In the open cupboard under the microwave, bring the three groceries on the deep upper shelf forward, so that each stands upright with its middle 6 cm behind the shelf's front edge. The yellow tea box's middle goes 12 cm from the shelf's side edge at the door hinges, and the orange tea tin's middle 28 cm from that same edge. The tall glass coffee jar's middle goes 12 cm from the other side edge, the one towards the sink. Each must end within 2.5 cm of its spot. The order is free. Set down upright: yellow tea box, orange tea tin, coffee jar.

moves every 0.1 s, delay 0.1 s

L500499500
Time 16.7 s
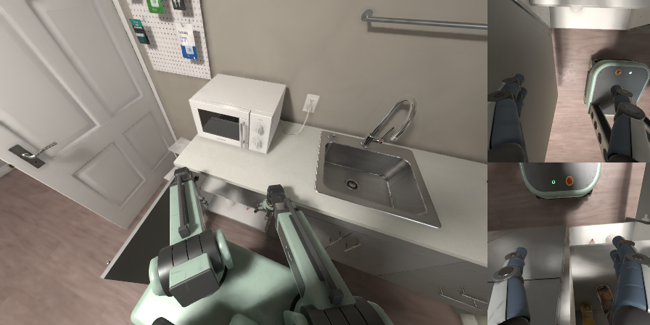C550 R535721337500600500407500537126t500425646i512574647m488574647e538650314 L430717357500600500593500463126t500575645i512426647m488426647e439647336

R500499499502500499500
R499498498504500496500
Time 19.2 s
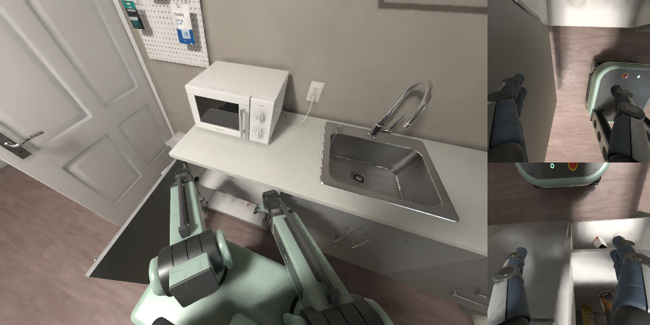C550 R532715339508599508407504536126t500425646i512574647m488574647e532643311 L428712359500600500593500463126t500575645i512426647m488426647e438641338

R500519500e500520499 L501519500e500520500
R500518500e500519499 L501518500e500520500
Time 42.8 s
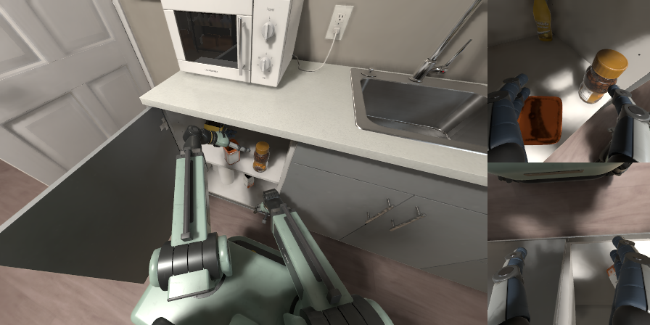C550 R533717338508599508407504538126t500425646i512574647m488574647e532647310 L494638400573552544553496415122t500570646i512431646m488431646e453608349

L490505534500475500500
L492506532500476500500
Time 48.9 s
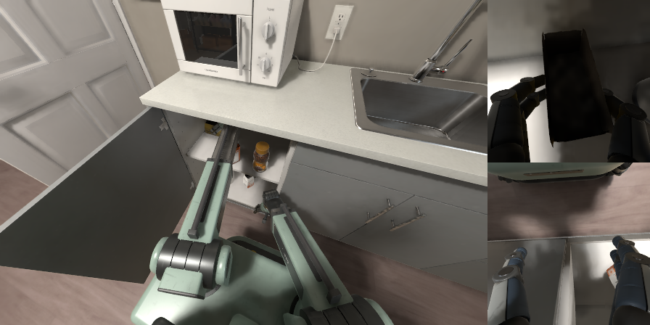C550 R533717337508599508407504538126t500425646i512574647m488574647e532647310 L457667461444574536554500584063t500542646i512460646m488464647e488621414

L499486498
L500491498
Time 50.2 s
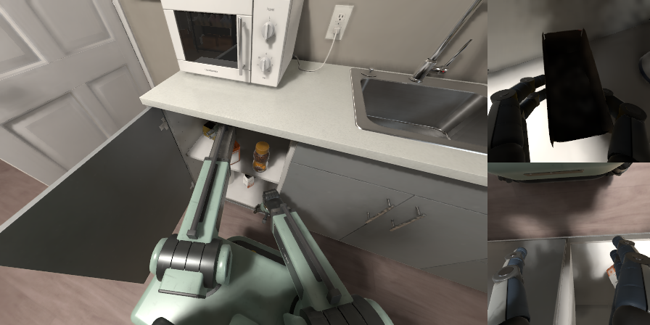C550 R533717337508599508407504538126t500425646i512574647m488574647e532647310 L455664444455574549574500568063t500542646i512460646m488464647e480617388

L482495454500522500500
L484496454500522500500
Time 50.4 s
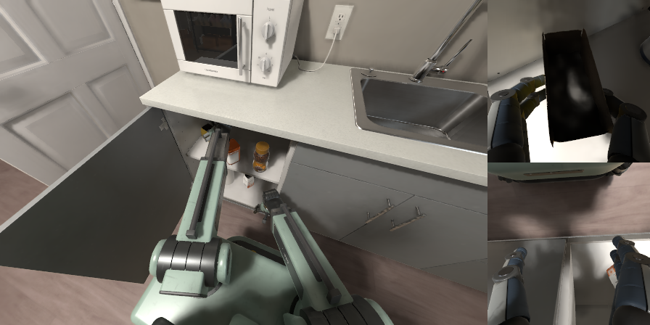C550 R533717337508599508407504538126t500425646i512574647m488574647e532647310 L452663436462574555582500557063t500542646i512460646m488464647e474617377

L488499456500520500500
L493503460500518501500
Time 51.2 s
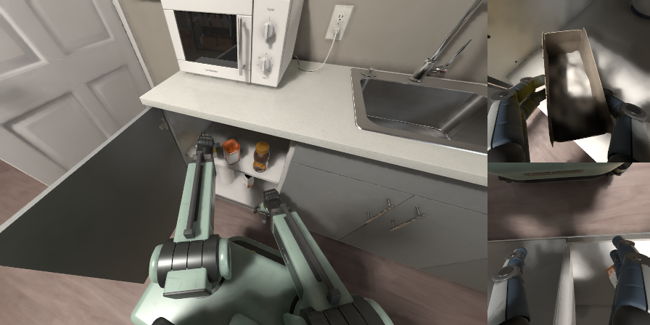C550 R533717337508599508407504538126t500425646i512574647m488574647e532647310 L447667416481575564596500528063t500542646i512460646m488464647e461620352

hold
hold
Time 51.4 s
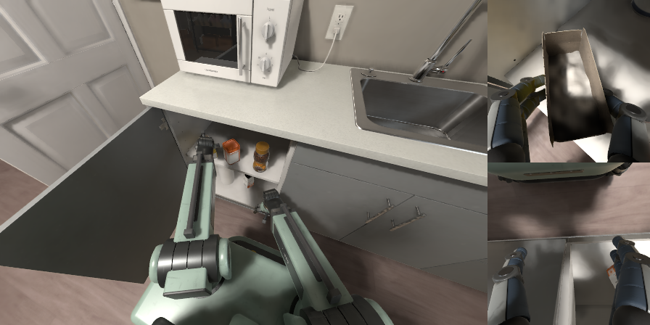C550 R533717337508599508407504538126t500425646i512574647m488574647e532647310 L447668416481575564596500528063t500542646i512460646m488464647e461620352

L501498499t500494500i500505500m500508499
L501497499t500498500i500502500m500503500
L501496498t500501500i500499500m500499500
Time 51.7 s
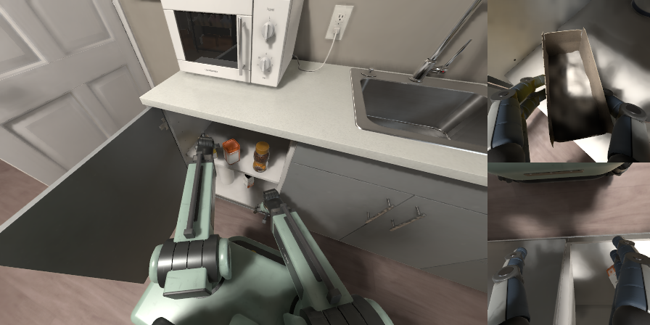C550 R533717337508599508407504538126t500425646i512574647m488574647e532647310 L447668416481575564596500528063t500543646i512460647m488464647e461620352

L500495499501501501500t500503500i500497500m500497500
L500490500t500505500i500495500m500495500
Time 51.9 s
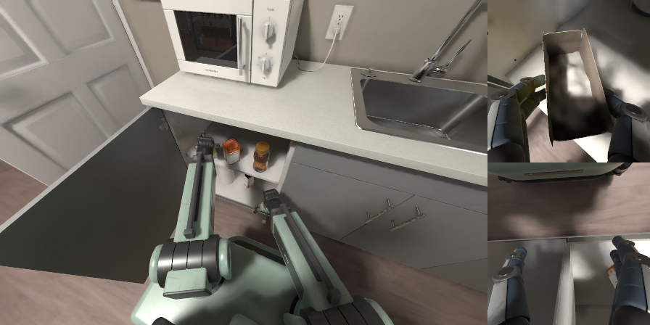C550 R533717337508599508407504538126t500425646i512574647m488574647e532647310 L447667416481575564596500528066t500544646i512459647m488463647e461620352

L499483503502501500500t500516499i500484500m500479499
L499473505503501500500t500525500i500475500m500471500
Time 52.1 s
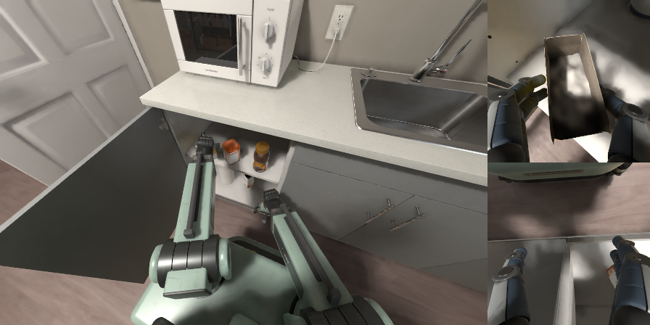C550 R533717337508599508407504538126t500425646i512574647m488574647e532647310 L447666416481574565596500528072t500547646i512456647m488460647e461620351

L497464505505502499500t500524501i500476501m500473500
L492459501504506497500t500514501
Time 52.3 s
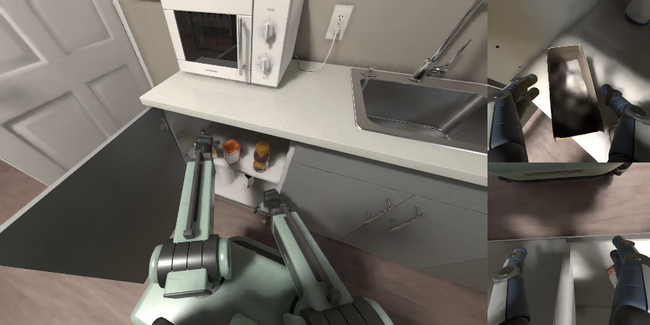C550 R533717337508599508407504538126t500425646i512574647m488574647e532647310 L447661417482573566596500527107t500564646i512440647m488440648e460617352

L486459494503510495500t500506500i500490499m500490499
L478467482498513494500t500504498m500495499
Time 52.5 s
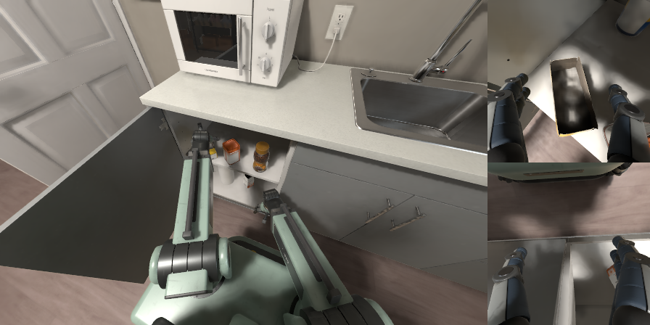C550 R533717337508599508407504538126t500425646i512574647m488574647e532647310 L445654417486572568597497524126t500573647i512430648m488430647e459613351

L474475472492514495500t500502499i500497499
L476481464487513497500
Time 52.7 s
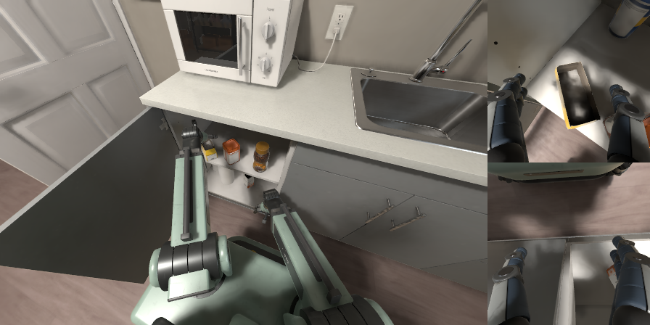C550 R533717337508599508407504538126t500425646i512574647m488574647e532647310 L442649414493573568599494516126t500574646i512427647m488426647e453608348

L482482459483512500500
L489480457482509502500
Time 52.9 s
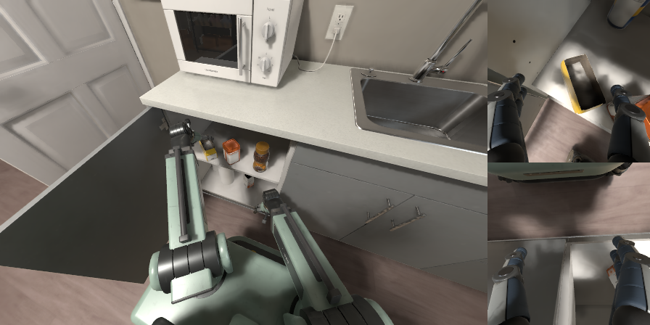C550 R533717338508599508407504538126t500425646i512574647m488574647e532647310 L438646407500578562599493509126t500575646i512426647m488426647e446603346

L493478457481508504500
L497479462484506505500
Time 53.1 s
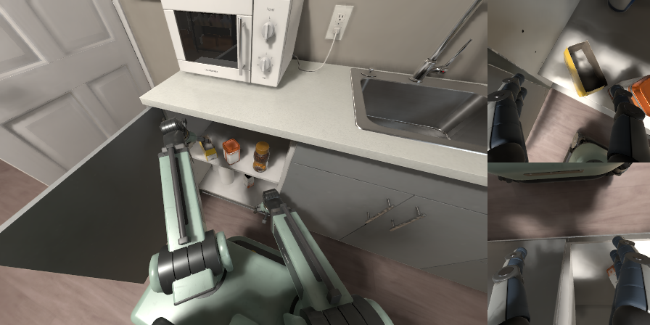C550 R533717338508599508407504538126t500425646i512574647m488574647e532647310 L436643400502584554600495504126t500575646i512426647m488426646e443598344

L499481469487505504500
L500488481491502503500
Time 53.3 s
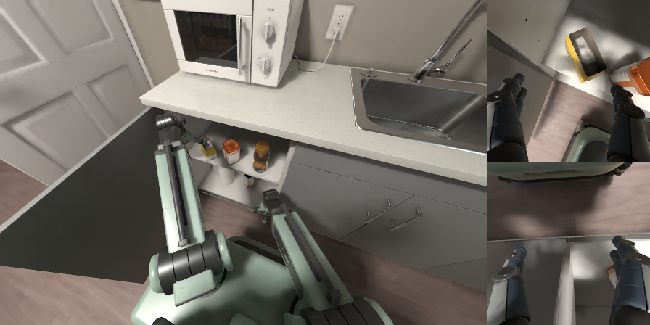C550 R533717338508599508407504538126t500425646i512574647m488574647e532647310 L435639393501589546600498500126t500575646i512426647m488426646e442593343

hold
L501498498498500501500
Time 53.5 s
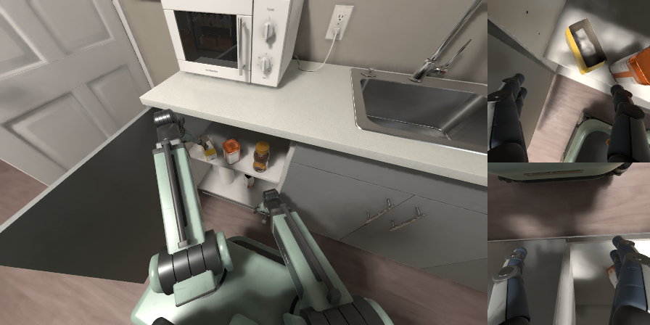C550 R533717338508599508407504538126t500425646i512574647m488574647e532647310 L435637390501591541600500499126t500575646i512426647m488426646e443589342

hold
hold
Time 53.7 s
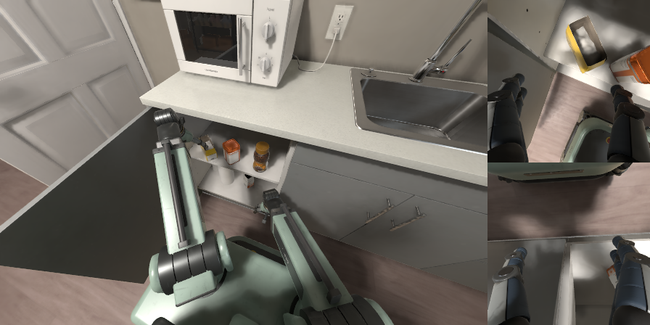C550 R533717338508599508407504538126t500425646i512574647m488574647e532647310 L435637389500591541600500499126t500575646i512426647m488426646e443589342

L500499500
hold
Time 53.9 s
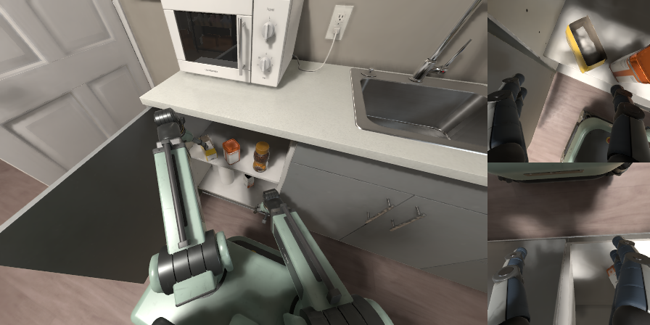C550 R533717338508599508407504538126t500425646i512574647m488574647e532647310 L435637389500591541600500499126t500575646i512426647m488426646e443589342

hold
hold
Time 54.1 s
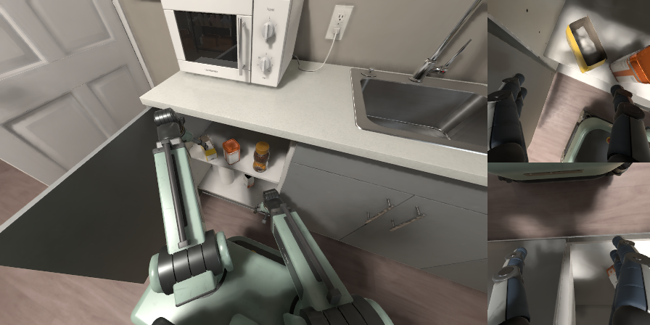C550 R533717338508599508407504538126t500425646i512574647m488574647e532647310 L435637389500591541600500499126t500575646i512426647m488426646e443589342

hold
hold
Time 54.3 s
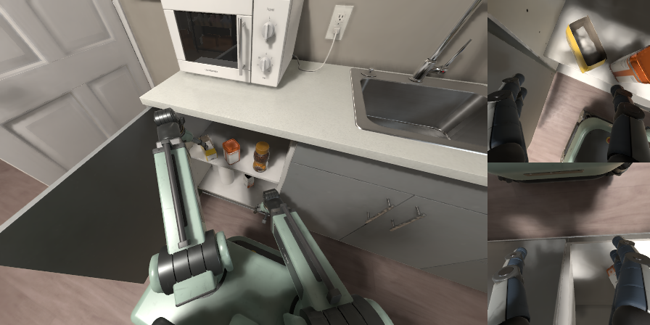C550 R533717338508599508407504538126t500425646i512574647m488574647e532647310 L435637389500591541600500499126t500575646i512426647m488426646e443589342

hold
hold
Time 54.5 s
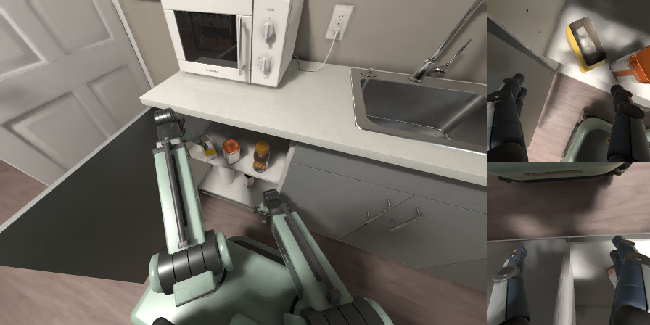C550 R533717338508599508407504538126t500425646i512574647m488574647e532647310 L435637389500591541600500499126t500575646i512426647m488426646e443589342

done
